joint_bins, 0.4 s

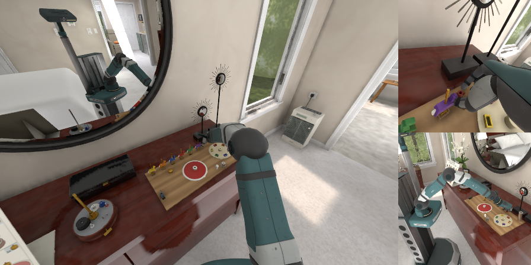R joints -10 44 85 7 37, 754 151 31, 14 39 -91, 94 -33 0, 13, tips 15 27 125, 16 67 125, 6 44 74. Torso joints 489. Base. Camera 27 173 675, 80 0 -60, 0 -100 0

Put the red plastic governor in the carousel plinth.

128 128 128 128 128 6 128 136 128 128 123 128 128 128 128 128 128 128 128
